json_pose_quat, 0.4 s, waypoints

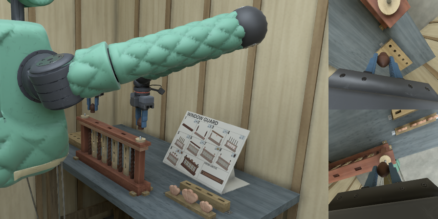R 510 -61 297, 0 0 -100, -10 -100 0, 31. L 593 467 247, 1 1 -100, -54 84 0, 31. Base. Camera -320 -1099 666, 66 72 -22, 74 -67 5
{"right": {"position": [0.510, -0.061, 0.297], "rotation": [0.001, -0.999, 0.048, 0.000], "gripper": 0.031}, "left": {"position": [0.593, 0.467, 0.247], "rotation": [0.003, -0.281, 0.960, 0.002], "gripper": 0.031}, "base": [0.000, 0.000, 0.000]}

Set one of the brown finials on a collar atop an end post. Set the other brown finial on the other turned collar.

{"right": {"position": [0.504, -0.065, 0.297], "rotation": [-0.002, -0.977, -0.214, 0.001], "gripper": 0.000}, "left": {"position": [0.527, 0.411, 0.291], "rotation": [-0.002, -0.414, 0.910, 0.001], "gripper": 0.000}}
